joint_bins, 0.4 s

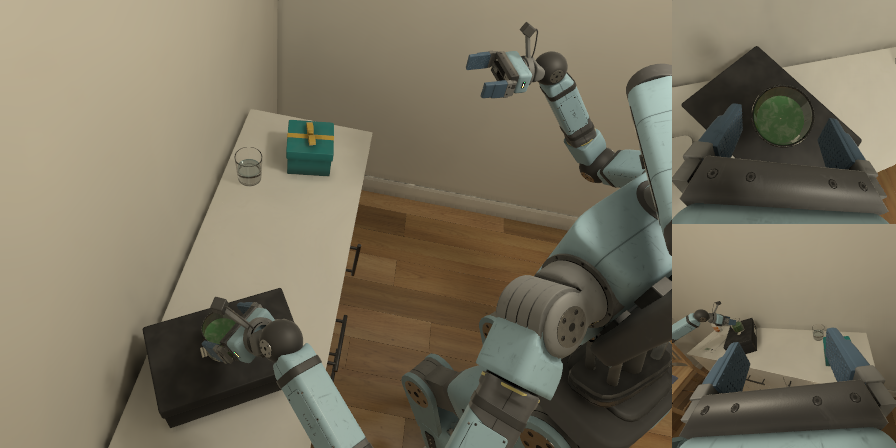R joints 41 22 -26 121 -112 54 -6, 553 -64 1276, 41 91 -7, 91 -41 -2, 94. L joints -40 50 43 121 42 -57 -154, 411 677 1023, 70 28 -66, 37 -93 0, 94. Torso joints 359. Camera -43 842 2021, 45 -40 -80, -57 -82 9

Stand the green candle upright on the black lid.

128 128 128 128 128 128 128 255 110 114 174 160 152 99 118 255 128
